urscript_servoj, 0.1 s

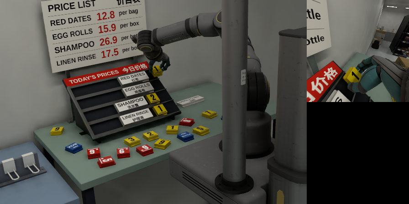R joints 40 53 67 86 79 -76 -32, 637 -79 169, 57 0 -82, 0 -100 0, 35, tips 13 15 104, 18 63 105, 3 63 105. Torso joints 511. Base. Camera -639 706 574, 81 -48 -34, -53 -84 -7
servoj([0.6945, 0.9332, 1.1667, 1.4942, 1.3765, -1.3285, -0.5588])
rq_move(144)
set_thumb([0.013, 0.015, 0.104])
set_index([0.018, 0.063, 0.105])
set_middle([0.003, 0.063, 0.105])
set_torso([0.511])
set_base([0.000, 0.000, 0.0000])

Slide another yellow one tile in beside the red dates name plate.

servoj([0.6755, 0.9530, 1.1520, 1.4691, 1.3652, -1.3236, -0.5613])
rq_move(190)
set_thumb([0.014, 0.030, 0.101])
set_index([0.018, 0.053, 0.103])
set_middle([0.003, 0.058, 0.104])
set_base([0.000, 0.000, -0.0001])
